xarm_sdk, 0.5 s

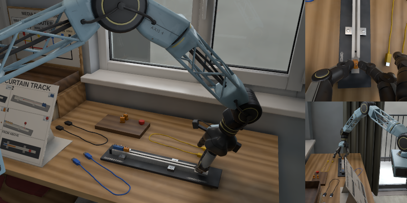R 667 -431 52, 0 40 -92, 98 19 8, 6, tips 0 -17 175, 30 98 175, 0 13 178, -30 95 176. Camera -115 -736 666, 76 50 -42, 55 -83 1
arm.set_servo_cartesian([667.2, -431.2, 51.5, 174.8, -23.1, 103.2])
arm.set_gripper_position(35)
arm.move_thumb(0.0, -16.5, 175.1)
arm.move_index(30.3, 98.3, 175.2)
arm.move_middle(0.0, 13.0, 177.7)
arm.move_ring(-30.3, 95.2, 176.3)

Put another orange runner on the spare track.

arm.set_servo_cartesian([661.4, -405.6, 51.5, 174.8, -23.1, 103.1])
arm.set_gripper_position(0)
arm.move_thumb(0.0, -6.7, 170.8)
arm.move_index(30.3, 98.1, 175.3)
arm.move_middle(0.0, -3.3, 170.2)
arm.move_ring(-30.3, 94.8, 176.4)
